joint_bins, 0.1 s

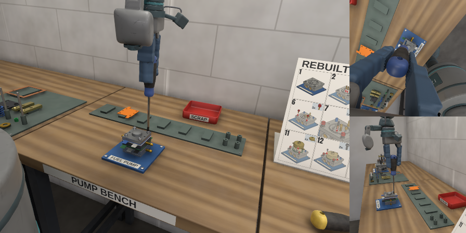R joints 24 16 122 1 42 -126, 429 -170 215, 0 1 -100, -98 -20 -1, 31. Torso joints 291. Base. Camera -52 -417 372, 85 30 -43, 36 -93 7

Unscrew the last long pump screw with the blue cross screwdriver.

128 129 126 127 129 87 0 128 128 128 128
